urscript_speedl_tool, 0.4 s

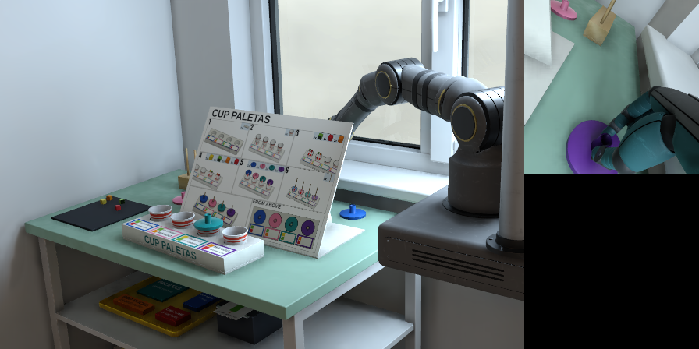R 60 617 1836, -18 98 -11, -54 0 84, 3, tips 12 28 104, 13 52 105, 5 37 58. Base. Camera 640, -2 29 96, 100 6 0

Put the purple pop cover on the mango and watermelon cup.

speedl(in_tool([0.033, -0.006, -0.165, 0.00, 0.00, 0.00]), a=5)
rq_move(255)
set_thumb([0.000, 0.000, 0.000])
set_index([0.000, 0.000, 0.000])
set_middle([0.000, 0.000, 0.000])
set_base([0.000, 0.000, 0.000])
